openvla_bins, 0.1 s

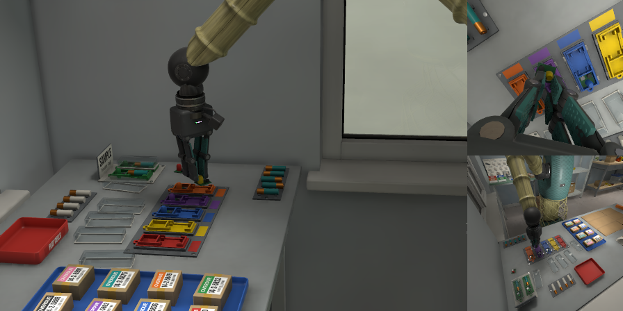R -86 31 1557, 4 93 36, -83 23 -51, 12. Base. Camera 655, -4 -94 -35

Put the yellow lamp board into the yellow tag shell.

116 135 111 129 160 141 0 128 128 128
